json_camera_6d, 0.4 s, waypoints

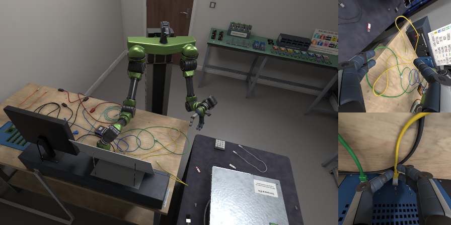R -442 325 1354, -5 89 45, 100 2 6, 5, tips 0 -10 143, 12 12 147, -12 13 147. L 187 100 1416, -38 92 -7, -65 -32 -69, 84, tips 0 51 145, 12 -50 147, -12 -50 147. Base. Camera 2107, 8 -70 -70
{"right": {"position": [-0.442, 0.325, 1.354], "rotation": [-0.043, -0.455, 0.890, 0.998, 0.023, 0.060], "gripper": 0.005, "thumb": [0.000, -0.010, 0.143], "index": [0.012, 0.012, 0.147], "middle": [-0.012, 0.013, 0.147]}, "left": {"position": [0.187, 0.100, 1.416], "rotation": [0.660, 0.222, -0.718, -0.647, -0.318, -0.693], "gripper": 0.084, "thumb": [0.000, 0.051, 0.145], "index": [0.012, -0.050, 0.147], "middle": [-0.012, -0.050, 0.147]}, "base": [0.000, 0.000, 0.000]}

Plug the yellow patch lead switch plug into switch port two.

{"right": {"position": [-0.440, 0.327, 1.353], "rotation": [0.069, -0.468, 0.881, 0.990, 0.142, -0.003], "gripper": 0.000, "thumb": [0.000, 0.005, 0.136], "index": [0.012, -0.004, 0.140], "middle": [-0.012, -0.004, 0.139]}, "left": {"position": [0.187, 0.100, 1.416], "rotation": [0.660, 0.221, -0.718, -0.647, -0.318, -0.692], "gripper": 0.084, "thumb": [0.000, 0.051, 0.145], "index": [0.012, -0.050, 0.147], "middle": [-0.012, -0.050, 0.147]}, "base": [0.000, 0.000, 0.000]}
